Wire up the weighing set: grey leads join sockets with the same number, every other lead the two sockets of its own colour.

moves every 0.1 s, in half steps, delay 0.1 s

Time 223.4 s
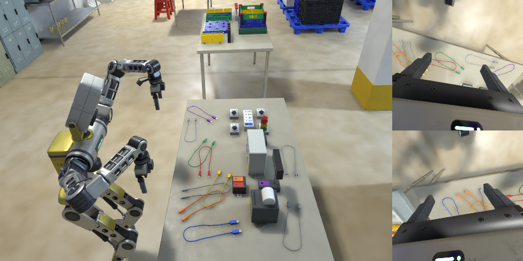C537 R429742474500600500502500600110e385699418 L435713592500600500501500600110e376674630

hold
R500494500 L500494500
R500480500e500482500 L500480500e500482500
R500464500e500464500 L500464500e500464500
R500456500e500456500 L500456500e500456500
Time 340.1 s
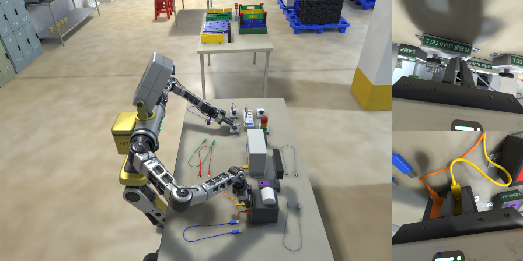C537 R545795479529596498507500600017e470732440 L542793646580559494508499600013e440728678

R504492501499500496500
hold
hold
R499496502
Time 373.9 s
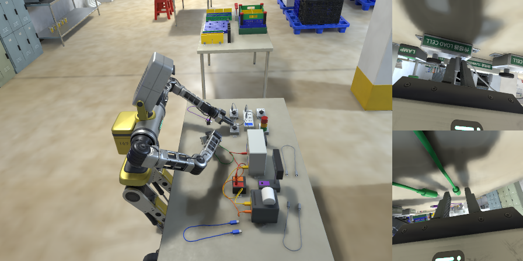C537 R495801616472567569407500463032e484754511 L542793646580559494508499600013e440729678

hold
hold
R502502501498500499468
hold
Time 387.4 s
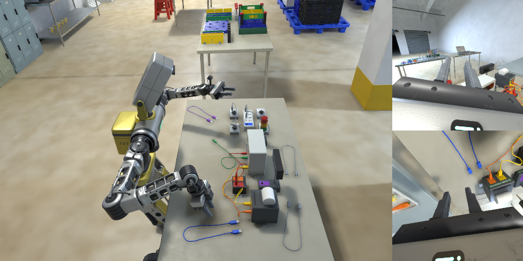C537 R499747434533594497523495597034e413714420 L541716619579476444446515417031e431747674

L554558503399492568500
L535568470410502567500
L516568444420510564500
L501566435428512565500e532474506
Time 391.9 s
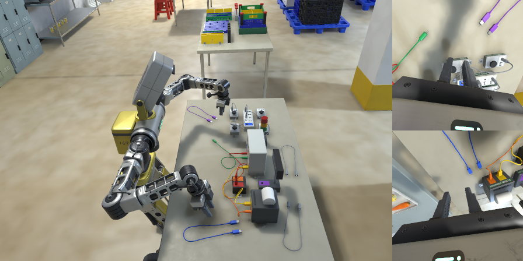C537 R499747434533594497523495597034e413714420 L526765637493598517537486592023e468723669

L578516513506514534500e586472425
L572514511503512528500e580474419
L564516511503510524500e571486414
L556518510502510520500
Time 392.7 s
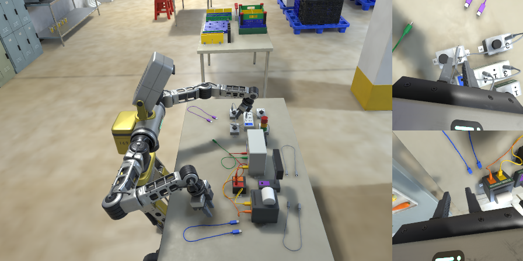C537 R499747434533594497523495597034e413714420 L549775641461589524552499585023e498720634

L498518506
hold
L500500500500500500500
hold
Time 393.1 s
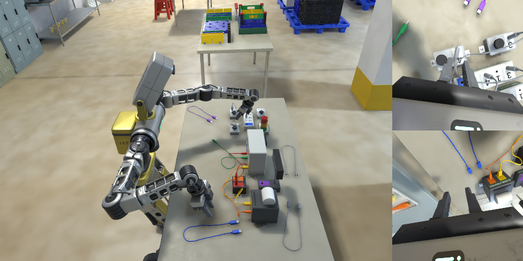C537 R499747434533594497523495597034e413714420 L549778642460588525553500585023e499723632

hold
L487516506
L474534515
L468544519500498500500
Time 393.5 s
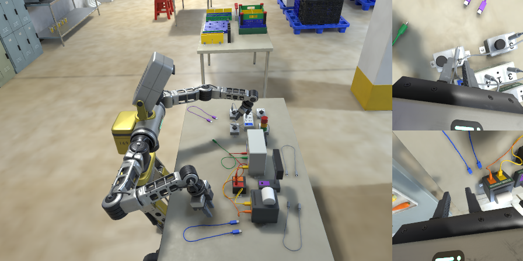C537 R499747433533594497523495597034e413714420 L547781643460588525553500585023e498723633

L472544516
L477544511500498500500
L482540509
L492532506
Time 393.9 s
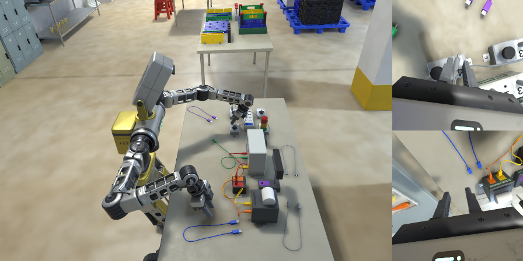C537 R499747434533594497523495597034e413714420 L542789646460588524552500585023e494728642

L497520501
L506510496
L511504493
L508502494
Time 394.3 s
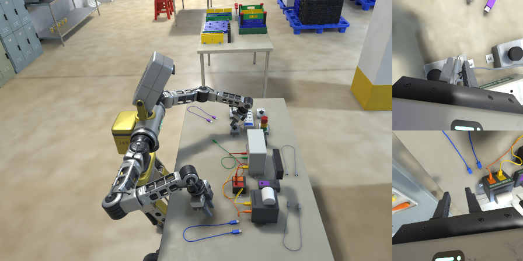C537 R499747434533594497523495597034e413714420 L541794646460588524552500586023e493730641

L503504499
hold
hold
L500502500500500500478
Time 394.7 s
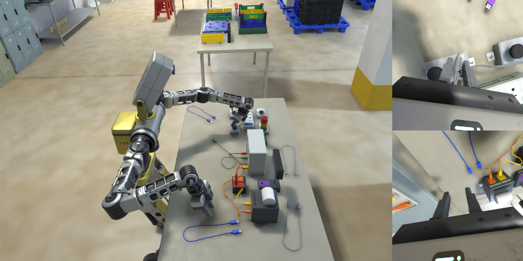C537 R499747434533594497523495597034e413714420 L542794646460588524552500586023e494730640

hold
hold
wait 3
L500480500500500500500
L503458499501498496500
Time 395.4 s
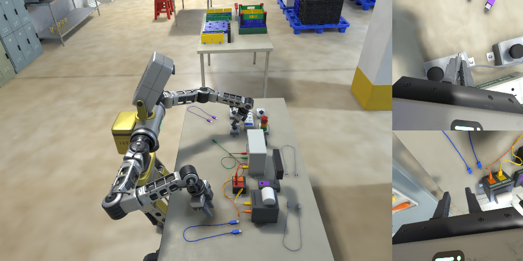C537 R499747434533594497523495597034e413714420 L542794646460588524552500586012e494730640

L508440501507492479500e479462546
L509434503511488461500e460458571
L507432504510484451500e444462580
L505436504510480444500e439468575
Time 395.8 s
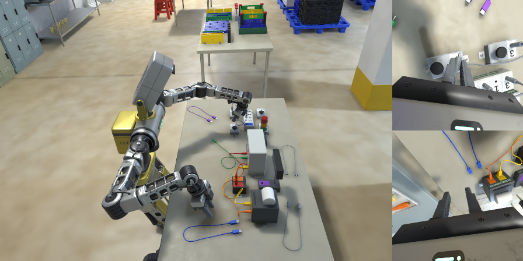C537 R499747434533594497523495597034e413713420 L544783646472592527547488588012e489724649

L503442503509478442500
L501446504504480442500
L497448508501480441500
L490454511497480440500
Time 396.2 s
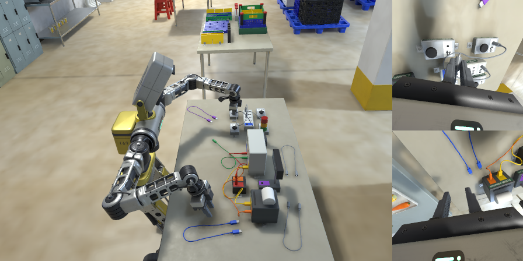C537 R499747433533594497523495597034e413714420 L544772647504595531527469591012e476719664

L480466515493482439500
L473480518490482440500
L473502516488484441500
L479522514484486442500
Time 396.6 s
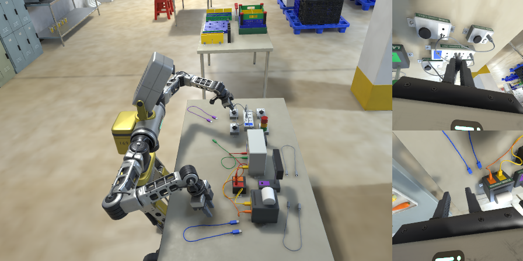C537 R499747434533594497523495597034e413714420 L541763650541585532498466594012e457718675

L486538510483488444500
L492544506482492448500
L500544500482496454500
L503544499483496463500
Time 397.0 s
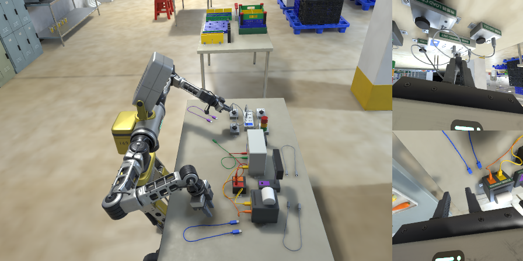C537 R499747434533594497523495597034e413714420 L537770653573562528476485596012e441718679

L503552499488498473500
L503558497493500483500
L507558492
L513550487499498497500
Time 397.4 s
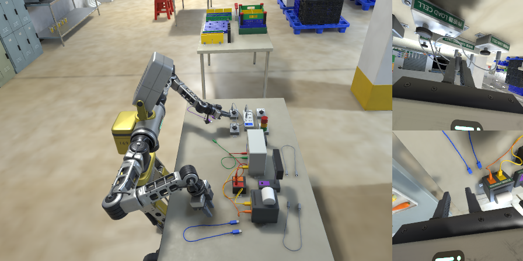C537 R499747434533594497523495597034e413714420 L537779652584549524473499596012e441720679

L517532480
L520516477
L517504480e528504492
L513500485e521498494
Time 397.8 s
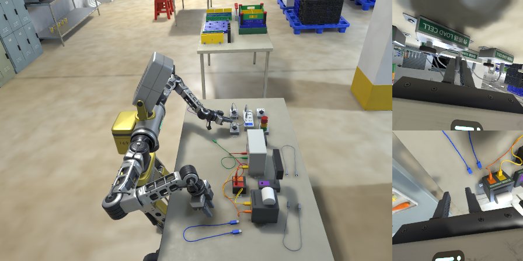C537 R499747434533594497523495597034e413714420 L541788648585547524472500596012e449725677

Le509500497
L501502498
hold
hold
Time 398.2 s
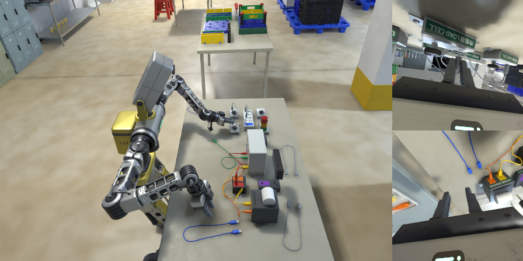C537 R499747434533594497523495597034e413714420 L542789646585547524472500596012e451725676

hold
L500504500
L500508500
L500510500
L502510501
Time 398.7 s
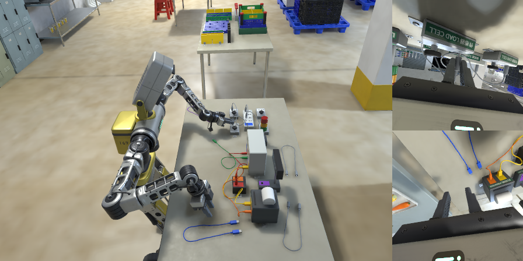C537 R499747434533594497523495597034e413714420 L542789646585547524472500596012e452726676

L500510500
L500512500
L498514499
L498518499
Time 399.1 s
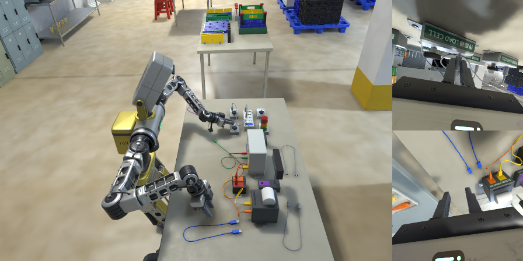C537 R499747433533594497523495597034e413714420 L543791646585546524472500596012e452726675

L498520499
L496522499
L496526499
L496528499
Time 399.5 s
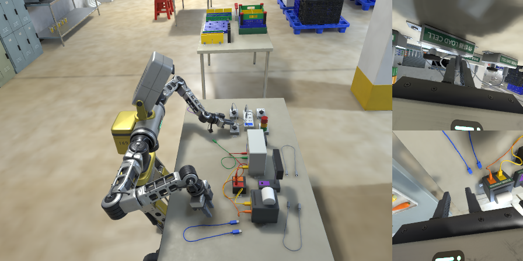C537 R499747433533594497523495597034e413714420 L542791646586545525472500596012e453727675

L496530501
L494528500
L494532500
L492536499
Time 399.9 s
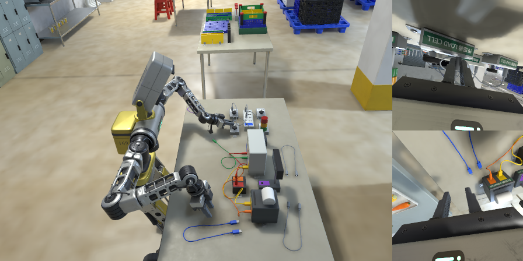C537 R498747433533594497523494597034e413714420 L542792646586544525472500596012e453728675

hold
hold
hold
L498518499
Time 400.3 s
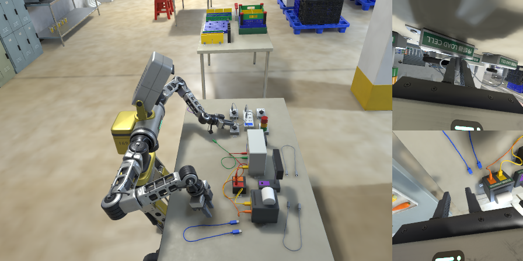C537 R498747433533594497523494597034e413714420 L542793646587542525472500596012e453728675

L500504500
L502500501
L502500501499500502511
L502500501500500500500
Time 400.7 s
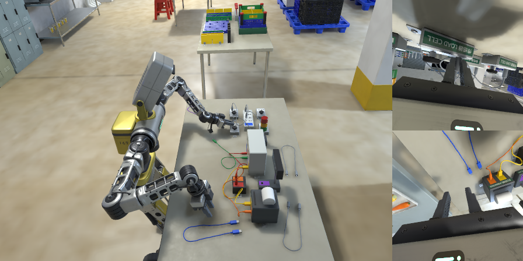C537 R499747434533594497523495597034e413714420 L542793646585547524472500596012e453727675

hold
hold
L496498499
L483490494502500494500
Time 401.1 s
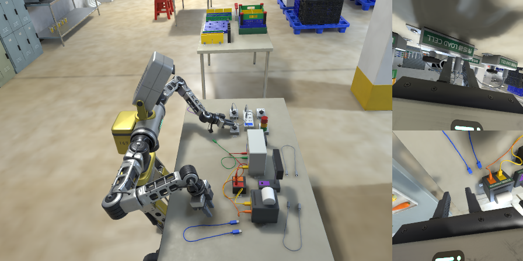C537 R499746434533594497523495597034e413714420 L543793647585547524472500596023e453727675

L466478489504500493500
L452462480509500503500
L448448472518498516500
L457450471525498534500
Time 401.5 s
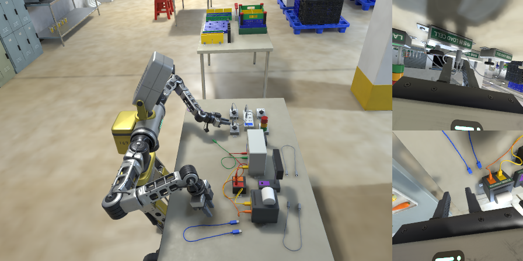C537 R499746434533594497523495597034e413714420 L535786643585546527472495596023e449725677

L470462471528502549500
L479472468525506559500
L482478465520508561500
L483482463515512564500e565486475
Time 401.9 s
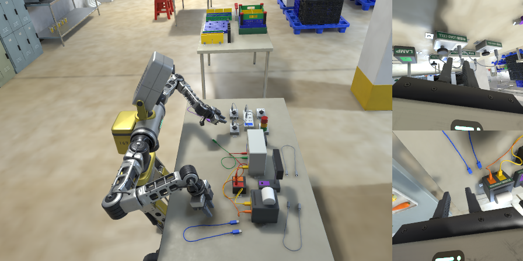C537 R499747434533594497523495597034e413714420 L529779638568564535479472593023e453723676

L485486461511516563500
L485488455509520562500
L483494450508524559500
L484496446511528556500
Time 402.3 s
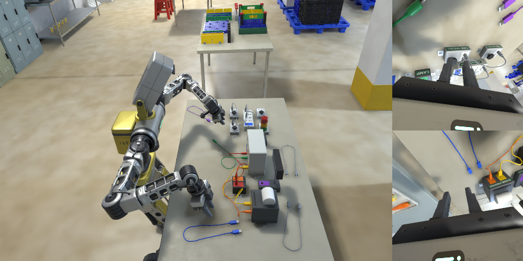C537 R499747434533594497523495597034e413714420 L525775628533587536510459591023e466721670

L485498444514532553500
L487502445518532552500e577484433
L485506449525530552500e579472421
Re499498502 L486508453525526552500e574462411
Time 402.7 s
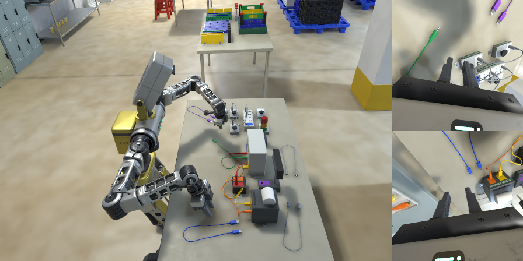C537 R499747434533594497523495597034e413714420 L522775617509591540543460581023e482719658

L487514456522524554500e566464402
L486520460519520557500e557472399
L483528463512516559500e545482401
L482536473503512554500e529500425
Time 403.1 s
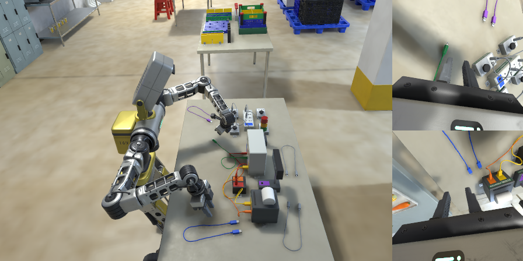C537 R499746434533594497523495597034e413713420 L519779607478579557573474563023e497712637

L482540485498508546500e519526449
L484538499496506532500
L489530507496504518500
L494518504497500508500
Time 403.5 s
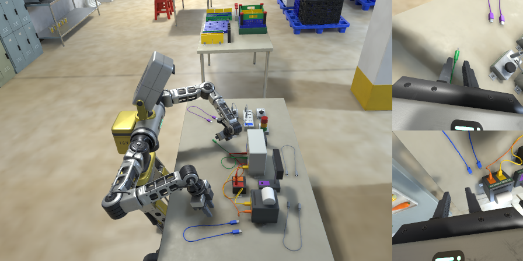C537 R499746434533594497523495597034e413713420 L515787605459570559581498559023e501715626

L497506501499500502500
hold
hold
L491512514
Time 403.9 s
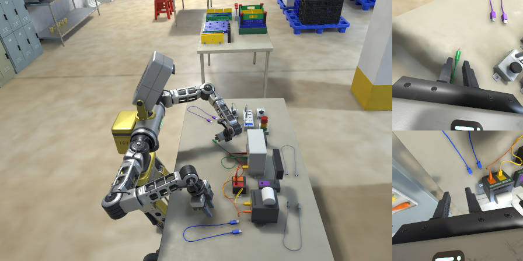C537 R499747434533594497523495597034e412713420 L515788605458569558581500558023e501717626

L482526528500502500500
L478536535500504500500
L481538532
L485538527500502500500
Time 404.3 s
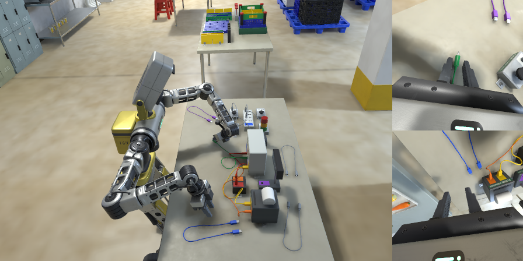C537 R499747434533594497523495597034e412713420 L511794611459570559582500557023e500719630

L489536520
L492530510
L497520503
L500510500
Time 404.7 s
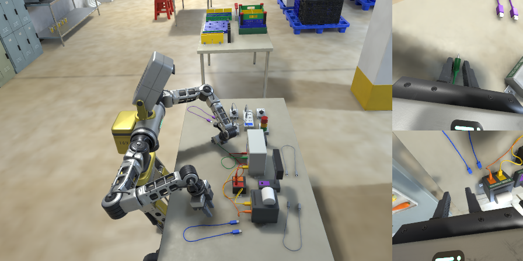C537 R499747434533594497523495597034e412713420 L509801614459569559582500557023e499722632

hold
hold
L500500500501500498477
hold
hold
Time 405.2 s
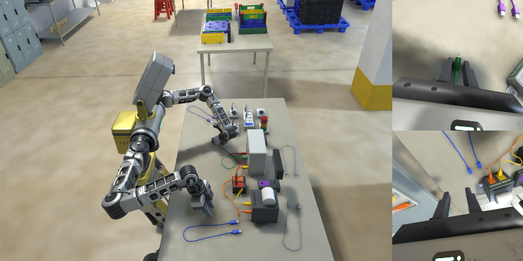C537 R499747434533594497523495597034e412713420 L509801614460570559583500556013e499723632

hold
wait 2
L503482497
L508460494499500497500e501472504
L524444491487500487500e494452523
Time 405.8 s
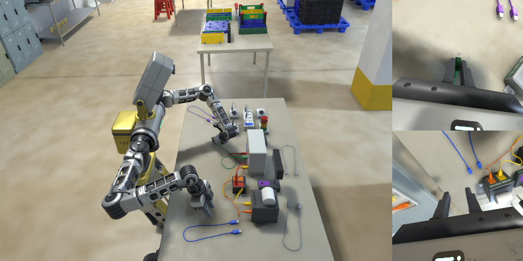C537 R499747434533594497523495597034e412713420 L509799614460570559583499556013e499723632

L539440490475498475500
L557450487465496465500
L571468488462496462500
L578480488460498461500
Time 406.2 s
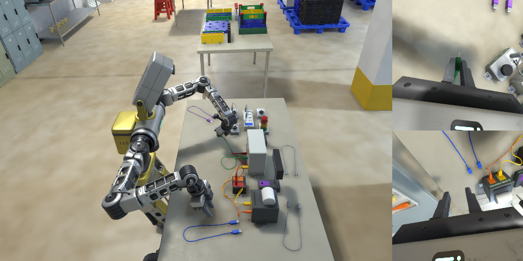C537 R499747434533594497523495597034e413714420 L519788611475587543581494559013e495713640

L578484488457496458500
L573484489454496460500
L571482488456496462500e460500550
L571482488456496462500e462506544
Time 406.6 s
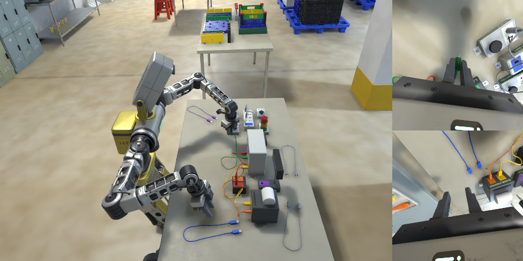C537 R499747434533594497523495597034e413714420 L534784609499599517577490563013e488711651

L574480487454494461500e463514541
L574480487453496463500e468520534
L576478487453496465500e475522525
L576480487454496468500e481524519
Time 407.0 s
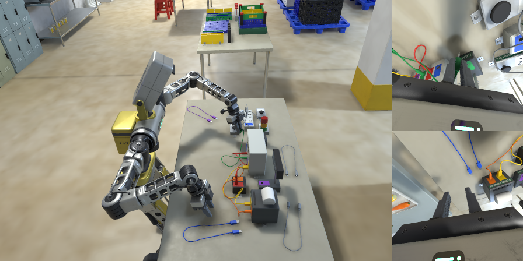C537 R499747434533594497523495597034e413713420 L551780606529594480572492569013e480713660

L575484489456496468500
L562504491462498475500
L544526496471498480500
L522534497483498488500
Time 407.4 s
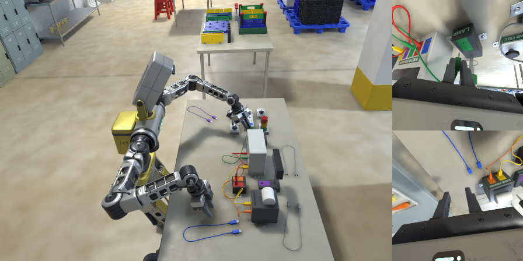C537 R499747434533594497523495597034e413714420 L566778604547576455570499571013e478720662

L507530498491500495500
L501516498
L500506500
L500502500
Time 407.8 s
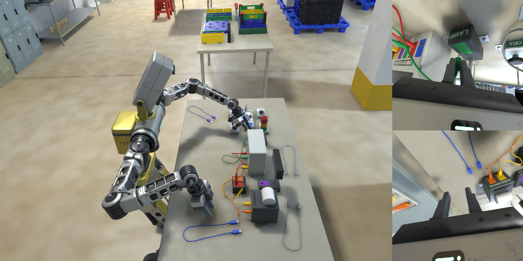C537 R499747434533594497523495597034e413714420 L568783604550571451570500572013e478725661

hold
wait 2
L500502500
L500506500
L502510501498500499500
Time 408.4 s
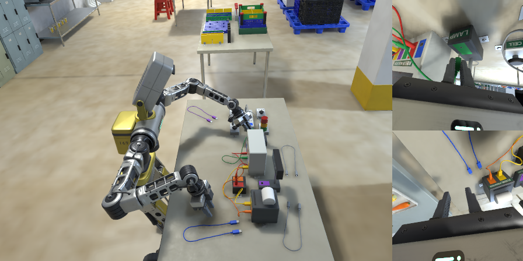C537 R499747434533594497523495597034e413714420 L568784604550571451570500572013e478725661

L501510503
L499510502
L500510500
L500510500
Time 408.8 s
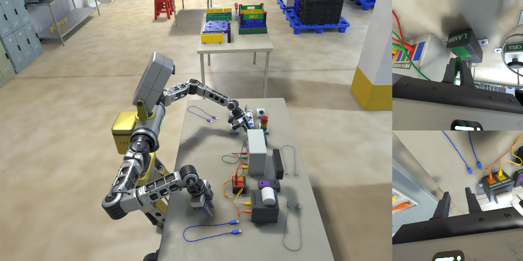C537 R499747434533594497523495597034e413714420 L568786604550571450570501572013e478726661

L500510500
L500510500
L500510500
L500516500500500500500
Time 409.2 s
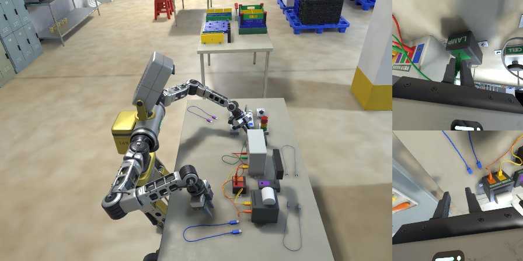C537 R499746434533594497523495597034e413714420 L568787604550571450570501572013e478727661

L500520500
L500524500
L500528500
L498518499
